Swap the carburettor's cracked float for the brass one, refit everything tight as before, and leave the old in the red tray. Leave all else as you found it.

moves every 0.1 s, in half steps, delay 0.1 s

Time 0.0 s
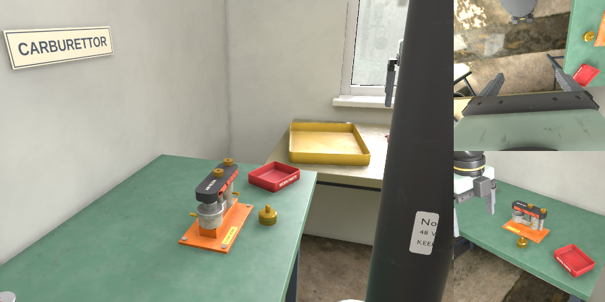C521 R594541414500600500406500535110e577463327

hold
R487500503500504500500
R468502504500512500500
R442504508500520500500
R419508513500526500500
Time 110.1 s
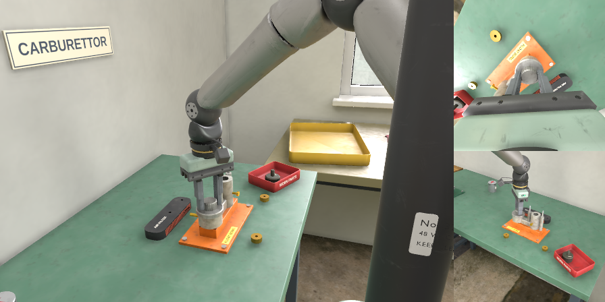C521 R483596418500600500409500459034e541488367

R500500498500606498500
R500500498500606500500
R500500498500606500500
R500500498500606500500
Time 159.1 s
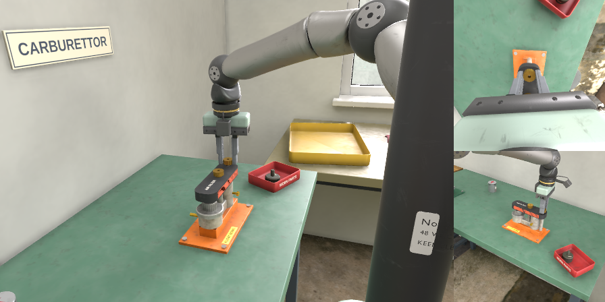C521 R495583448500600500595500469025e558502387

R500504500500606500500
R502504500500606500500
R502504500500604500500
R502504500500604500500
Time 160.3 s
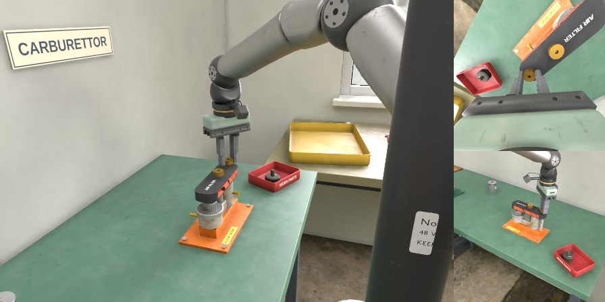C521 R495583448500600500408500460025e544496377

R500504498500606500500
R500504498500606500500
R500504498500606500500
R500504498500604500500
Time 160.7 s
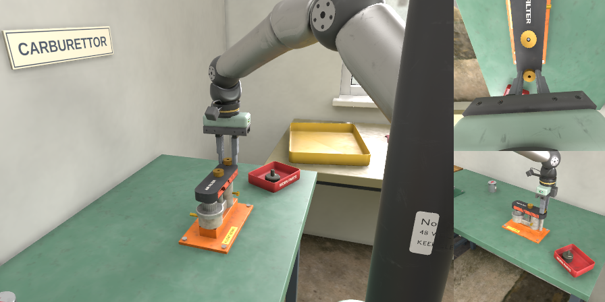C521 R495583448500600500407500538025e539496375

R500504498500604500500
R500504498500606500500
R500504500500606500500
R498504500500606500500
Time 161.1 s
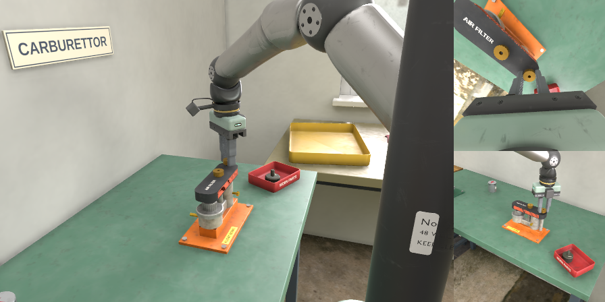C521 R495583448500600500463500593025e534496372

R498504500500606500500
R498504500500604500500
R500504500500604500500
R500504500500606500500
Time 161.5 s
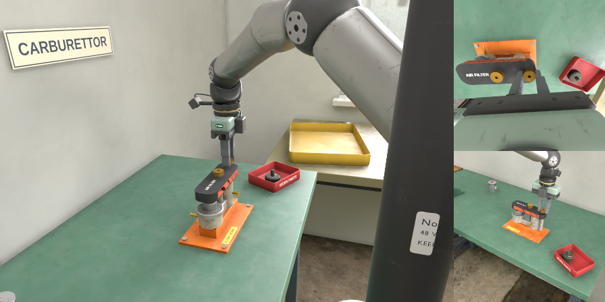C521 R495583448500600500531500595025e529497369

R500502500500598500500
R500502500500560500500
R500502500500522500500
hold
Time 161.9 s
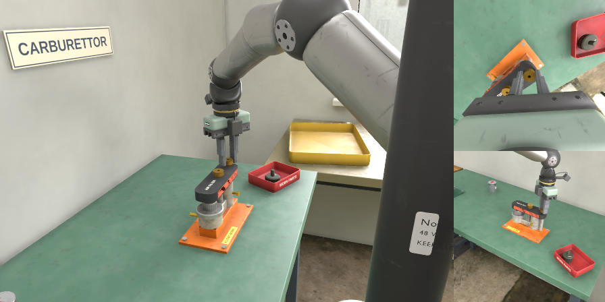C521 R495583448500600500583500555025e525498367

hold
R500504500500500500510
R500504500500500500509
R500500502500492500500
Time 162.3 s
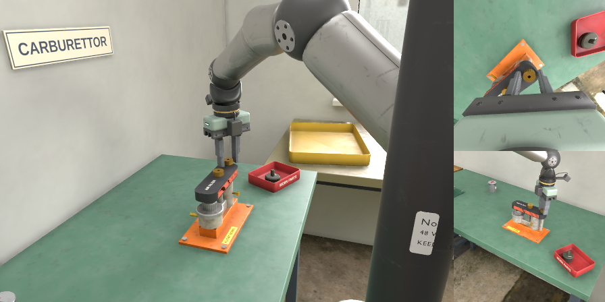C521 R495583448500600500584500555035e525498367

R500498500500456500500
R500500500500416500500
R500500500500398500500
R500500500500396500500
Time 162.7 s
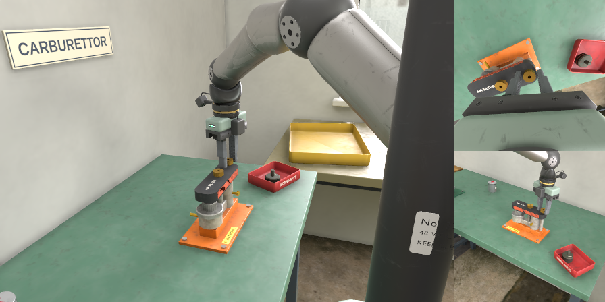C521 R495583448500600500553500585034e527497368

R500498500500398500500
R500498500500398500500
R500500500500396500500
R500500500500396500500
